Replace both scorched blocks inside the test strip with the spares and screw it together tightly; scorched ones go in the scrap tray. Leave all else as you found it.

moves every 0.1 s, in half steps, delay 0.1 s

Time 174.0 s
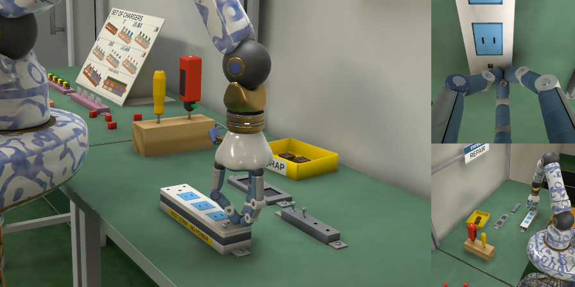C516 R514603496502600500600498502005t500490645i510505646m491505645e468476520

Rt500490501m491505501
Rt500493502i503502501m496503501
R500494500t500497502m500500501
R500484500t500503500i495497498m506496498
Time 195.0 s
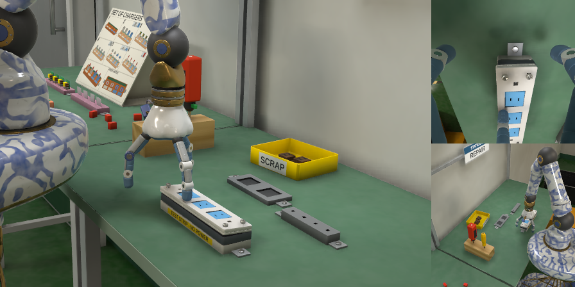C516 R481602535501600499600499503127t500429647i561536646m438536646e453463541

R503478511502488501500m499500500
R507484519502478501500
R508490526503470502500m497502499
R507494530504466500500
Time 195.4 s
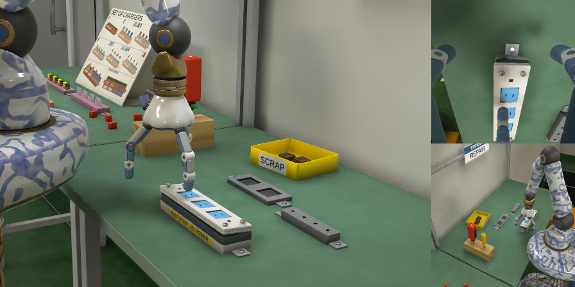C516 R481598537500600500599500511125t500429647i561536646m440534647e449460541

R508494533504462500500
R509494536504462500500
R509494536504462500500
R507496535503462502500
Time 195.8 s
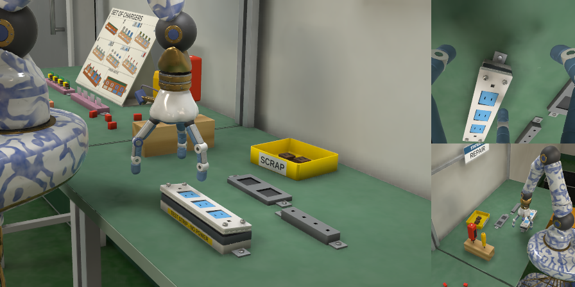C516 R483597544499600503593500537126t500429647i561536646m438535647e449460541

R510494534504460500500
R510494534506462501500
R508494533506462501500
R510494534505462499500
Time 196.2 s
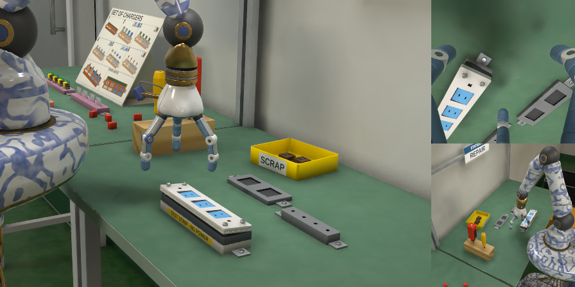C516 R485595551497600505579499562126t500429647i561536646m438535647e449461541

R509494536505462499500
R509494536505462499500
R510494534505462499500
R508494533505462499500
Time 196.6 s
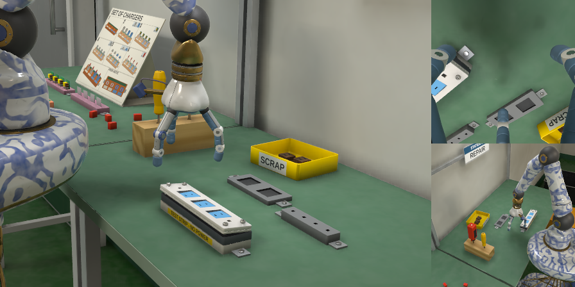C516 R487594559496600507558496581126t500429647i561536646m438536647e450461541

R508494533505462499500
R509496536505462499500
R509494536505462499500
R509494536505462499500
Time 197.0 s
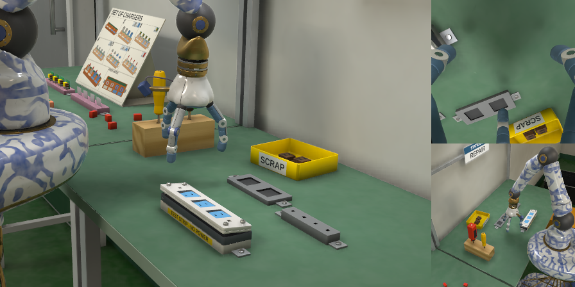C516 R488593566495599509533493594126t500429647i561536646m438536647e452462542

R510494534507462497500
R508496533507462497500
R510494534507462497500
R509494536508462498500
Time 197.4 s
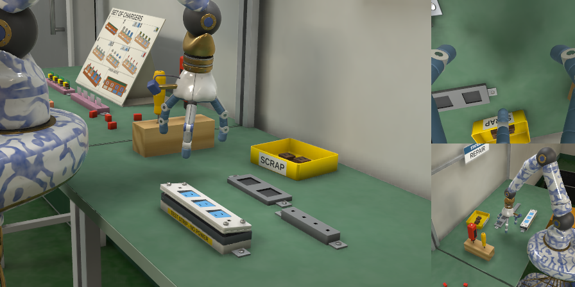C516 R490592574493599511505489599126t500429647i561536646m438536647e454464542

R509494536508462498500
R508494533507464497500
R508494533507462497500
R509494536508462495500
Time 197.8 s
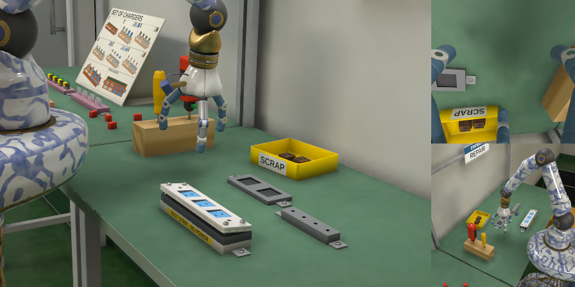C516 R492591581491599514477484596126t500429647i561536646m438536647e457465541

R510494534508462495500
R509494536508464495500
R507496535508464495500
R510494534508462495500
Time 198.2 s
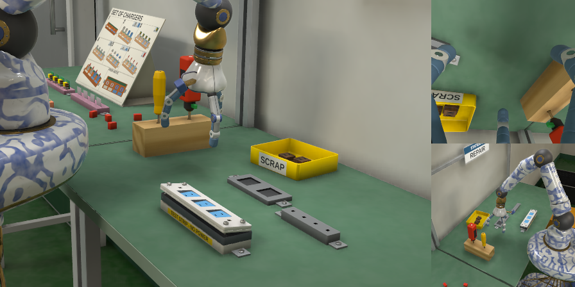C516 R494589589490598516451481585126t500429647i561536646m438536647e460468541

R510494534508462495500
R509494536509462496500
R509494536509462496500
R508494533509464494500
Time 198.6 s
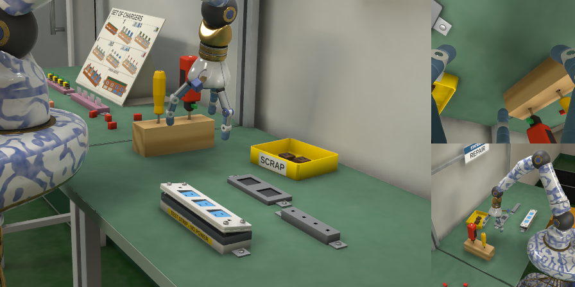C516 R496588596489598518429479567126t500429647i561536646m438536647e464471541

R508494533509464494500
R508494533509466494500
R507496530508468495500
R506496525507474497500
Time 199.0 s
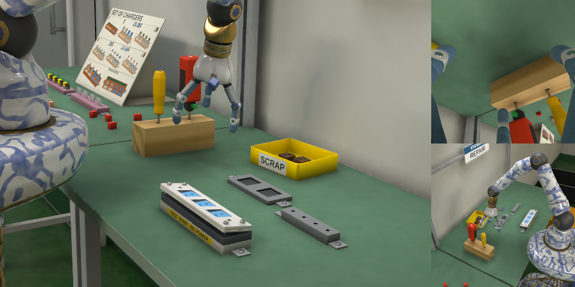C516 R498587604487597521413479544126t500429647i561536646m438536647e467474541

R504496516505482496500
R503498511504488498500
hold
hold
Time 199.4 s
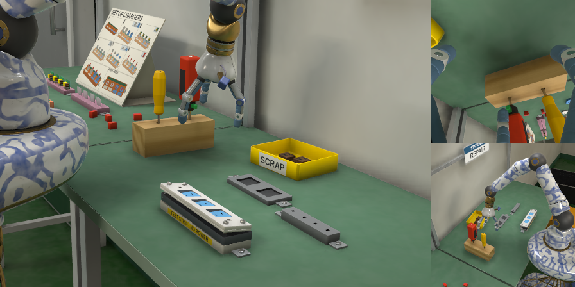C516 R498586608487597522407480530126t500429647i561536646m438536647e469476541

hold
hold
R495518509
R489534519
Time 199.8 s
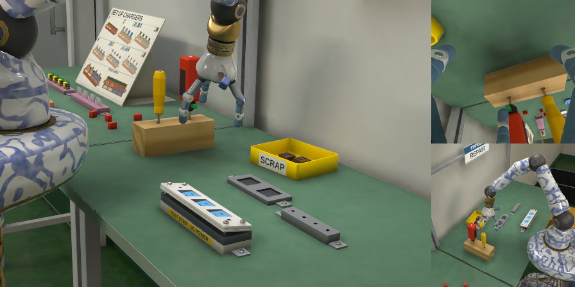C516 R499587608486597522407480530126t500429647i561536646m438536647e469476541

R488530520
R491516518
R491506515
R491502515
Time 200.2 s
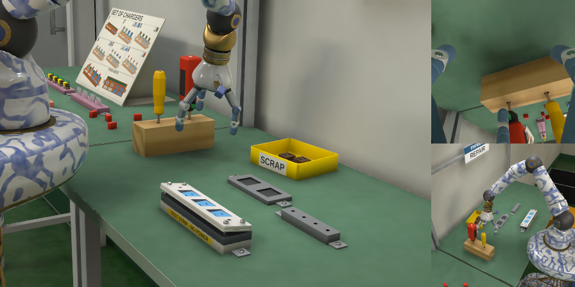C516 R496592612486597522407480529126t500429647i561536646m438536647e472479545

R491500515
R492500514
R494500510
hold
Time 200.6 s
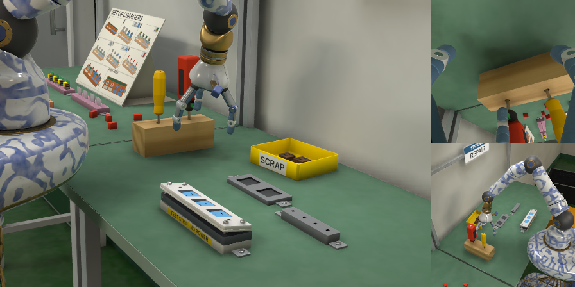C516 R495592615486596523407480530125t500429647i561536646m440534647e471479547

hold
hold
hold
R510490483t500503500i497498500m502499500
R520474468t500509500i492495500m507496500
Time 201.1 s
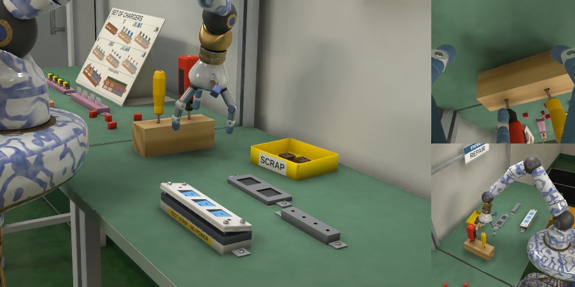C516 R494592615486597522407480530126t500429647i561536646m439535647e471479548

R517450473t500512500i489494500m510494500
R507428488i489494500m510494500
R501408498t500506500i489494500m510494500
R500394500t500504500i489494500m511494500
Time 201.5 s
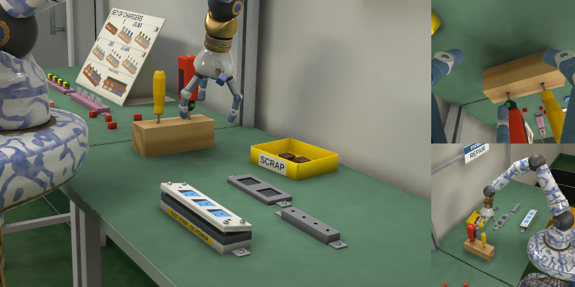C516 R497583611487596523407480530104t500440647i551530646m447530647e468475542

R497388505497504501500t500504500i489494500m511494500
R495392511495508501500t500506500i490494500m511494500
R491410527490518501500t500508500i496497500m504498500
R486436543487528502500t500509500i497498500m504498500
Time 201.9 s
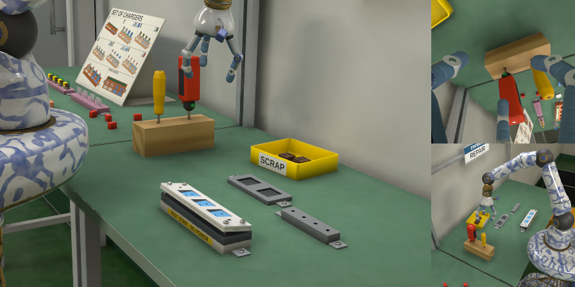C516 R497560611488597521407481533082t500445647i539523646m460523647e457466541

R483464551486534501500t500510500i498499500m503498500
R482486552485536498500t500501500i496498500m504497500
R483498551483536497500t500504499i491495498m510494498
R480500551486536496500t500504500i500499500m501500500
